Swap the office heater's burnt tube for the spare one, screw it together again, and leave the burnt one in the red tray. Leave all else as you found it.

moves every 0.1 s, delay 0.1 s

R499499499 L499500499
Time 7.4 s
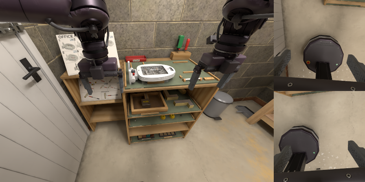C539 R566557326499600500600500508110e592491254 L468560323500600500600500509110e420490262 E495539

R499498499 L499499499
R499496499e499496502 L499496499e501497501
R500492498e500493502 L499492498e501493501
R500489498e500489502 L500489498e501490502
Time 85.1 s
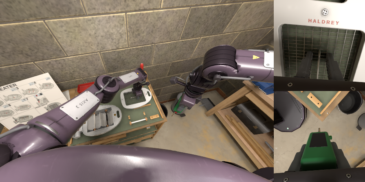C554 R556614309500600500548500588042e614523268 L500681365500600500525500403026e466575307 E505554

L497479497
L495467496
L494460493
L487462489500506500500e468472512
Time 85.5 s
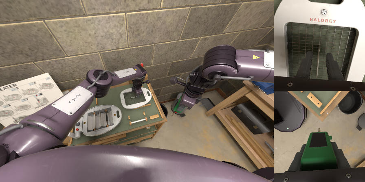C554 R556615309500600500548500588042e614523268 L499673365500600500525501403026e458569312 E505554

L481471483499513500500
L475481478499519500500
L470490474500524500500
L467496472500526500500
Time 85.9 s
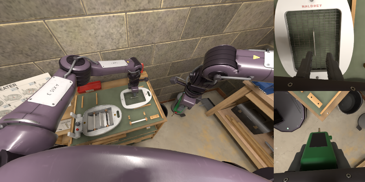C554 R556614309500600500548500588042e614523268 L492659359500600500508500400026e440558316 E505554

L466498471499526500500
L466499471499526500500
L466499471500526500500e467487491
L466499471499526500500e470486490
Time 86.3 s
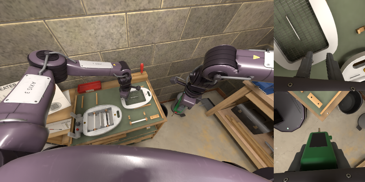C554 R556614309500600500548500588042e614523268 L478658347500600501468500405026e422552313 E505554

L466499471499526500500
L466499471500525500500
L466498471500525500500e464498481
L466498471499526500500e464503478
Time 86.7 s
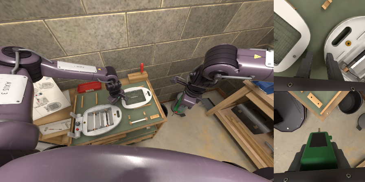C554 R556614309500600500548500588042e614523268 L463658334500600501434500425026e407546308 E505554

L466499471499526500500e466506476
L468499473500524500500e469504475
L471499475500522500500e473503476
L479499481500517500500e479505479
